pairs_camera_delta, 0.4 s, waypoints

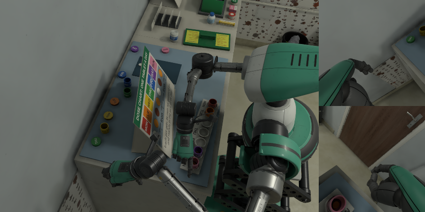R 102 211 1164, -2 60 80, -5 79 -61, 0, tips 33 78 95, 28 110 121, 6 40 64, -10 38 59, -22 37 55. L -119 246 1014, -2 61 80, 97 21 -13, 94, tips 15 9 124, 23 -99 125, 6 -102 125, -10 -40 67, -22 -39 60. Base. Camera 1172, 2 -61 -79

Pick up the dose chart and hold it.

R: position x=+16 y=-74 z=+54 rotation rx=-0.5 ry=-0.1 rz=+0.1 thumb thumb_x=+0 thumb_y=+0 thumb_z=+0 index index_x=+0 index_y=+0 index_z=+0 middle middle_x=+0 middle_y=-1 middle_z=+1 ring ring_x=+0 ring_y=+0 ring_z=+0 little little_x=+0 little_y=+0 little_z=+0 | L: position x=+7 y=-87 z=+33 rotation rx=-0.3 ry=-0.5 rz=-2.5 grip=-39 thumb thumb_x=+0 thumb_y=-20 thumb_z=+1 index index_x=+1 index_y=+22 index_z=+0 middle middle_x=+0 middle_y=+21 middle_z=+0 ring ring_x=+0 ring_y=+0 ring_z=-1 little little_x=+0 little_y=+0 little_z=-1 | base forward=+0 left=+0 turn_left=+0.0
